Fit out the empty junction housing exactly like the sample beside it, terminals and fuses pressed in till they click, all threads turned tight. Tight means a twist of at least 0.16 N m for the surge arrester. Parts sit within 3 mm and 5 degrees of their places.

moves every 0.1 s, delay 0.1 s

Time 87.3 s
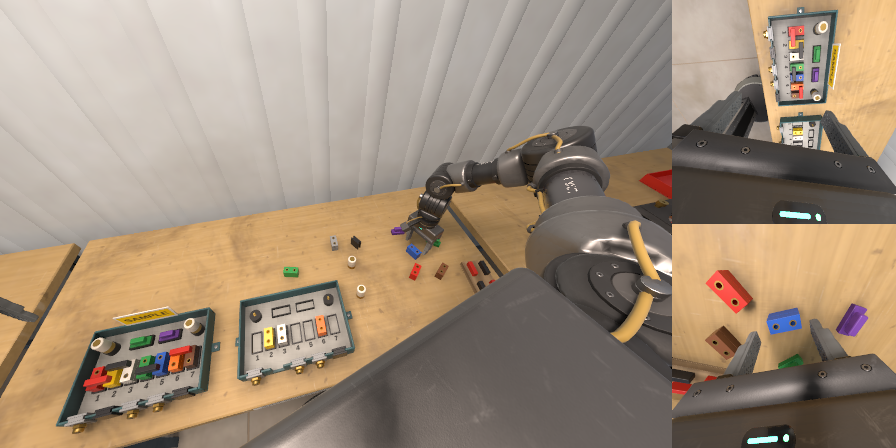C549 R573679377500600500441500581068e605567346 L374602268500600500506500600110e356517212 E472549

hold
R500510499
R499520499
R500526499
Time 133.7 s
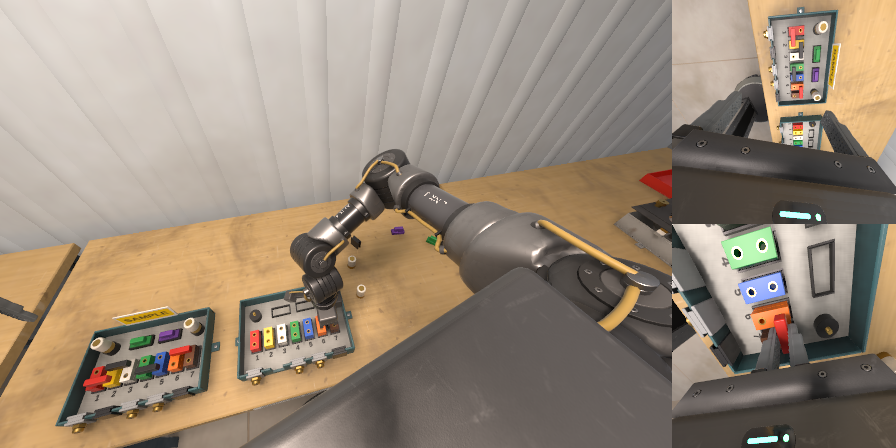C549 R493681313500600500476500597013e530585352 L374602268500600500506500600110e356516212 E472549

R500503500
hold
hold
hold
R500503500500500500510
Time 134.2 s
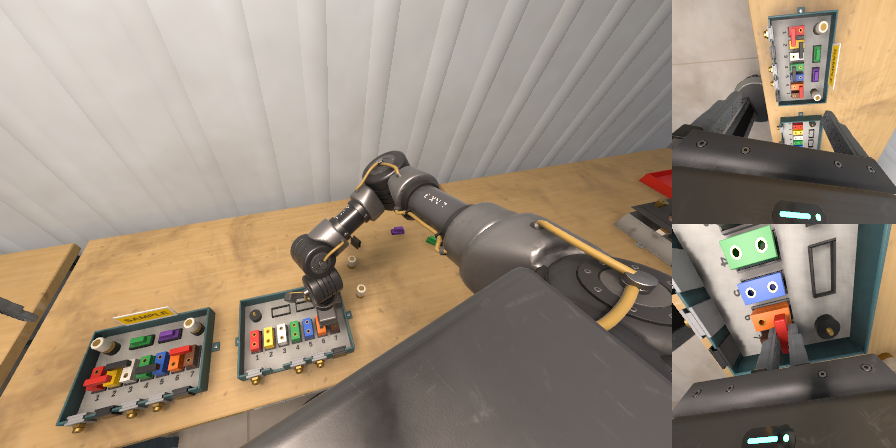C548 R493681313500600500476500597013e530585352 L374602268500600500506500600110e356516212 E472549

hold
hold
hold
R501494501
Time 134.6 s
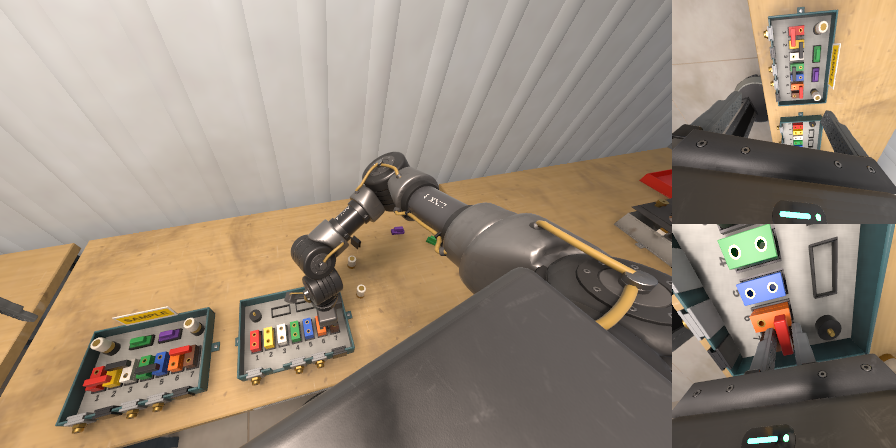C549 R493682313500600500476500597023e530585352 L374602268500600500506500600110e356516212 E472549

R503484501500499500500
R514478504500496500500
R531480509500491500500
R546486515500487500509e547483514
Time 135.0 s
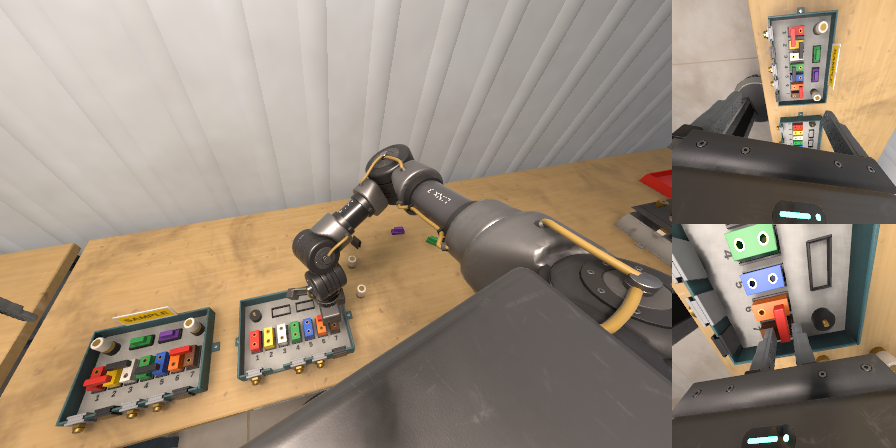C548 R499675315500600501471500596023e536580355 L374602268500600500506500600110e356516212 E472549

R555494518500484500500e559487512
R559498519500483500500e567490507
R559501518499483500500e572493501
R559500518500483500500e575491496
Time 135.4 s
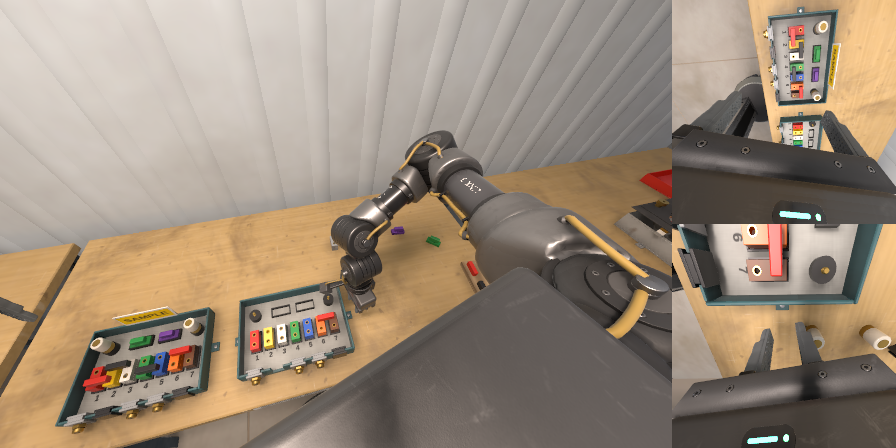C549 R520674322500600500450500587032e560576358 L374602268500600500506500600110e356516212 E472549

R558500518500483500500
R559499518500483500500
R559500518500483500500
R559500518500483500500
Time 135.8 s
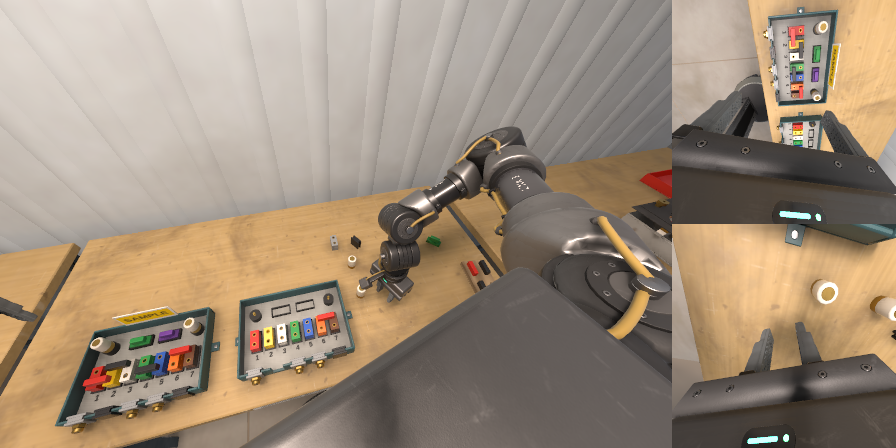C549 R543673329500600500432500573032e591571352 L374602268500600500506500600110e356516212 E472549

R558500519500482500500
R558500519500483500500e558484465
R558500518501483500500
R557500518501483500500
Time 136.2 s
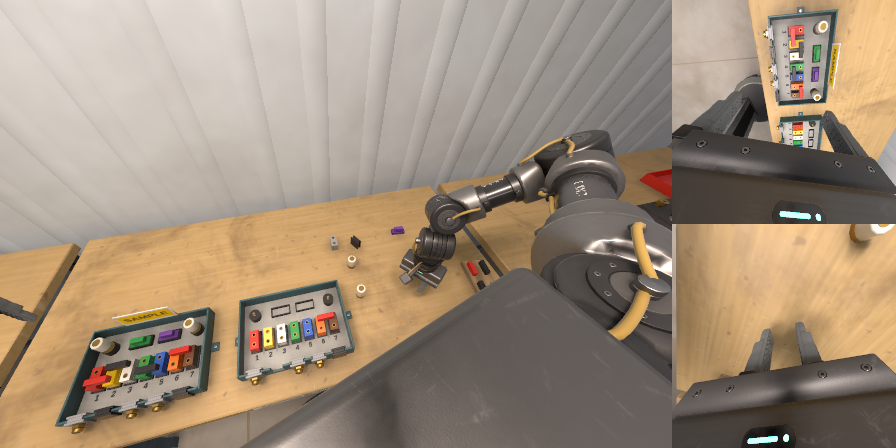C549 R566674337499600500417500556032e615566339 L374602268500600500506500600110e356516212 E472549

R558500518500482499500
R558500519500482499500
R558500519500483500500
R558500519501483500500
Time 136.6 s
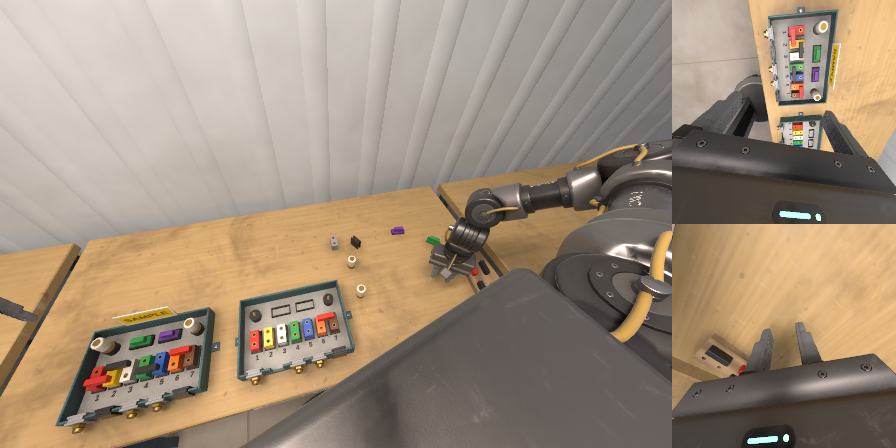C549 R589674344500600500406500535032e630562325 L374602268500600500506500600110e356516212 E472549

R558500518501483500500
R558500518500482500500
R558500518500483500500
R557501518500483499500
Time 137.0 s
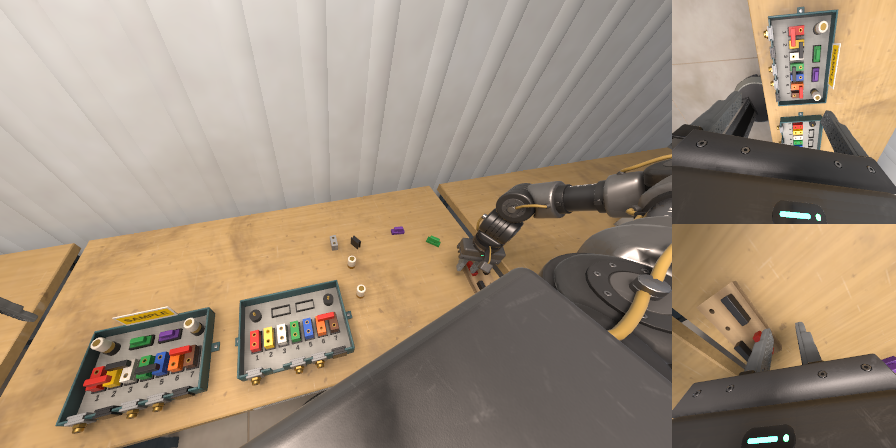C549 R612674352499600500401499512032e636560316 L374602268500600500506500600110e356516212 E472549

R554502517501484499500
R544506514501486499500
R529511510500491500500
R514513505500495500500
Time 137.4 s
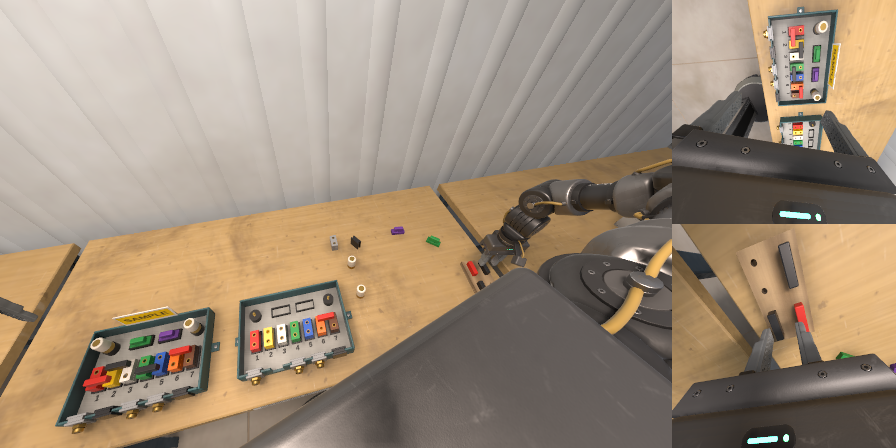C549 R629676358500600500400500494032e636561316 L374602268500600500506500600110e356516212 E472549

R506509502
R502504500
hold
hold
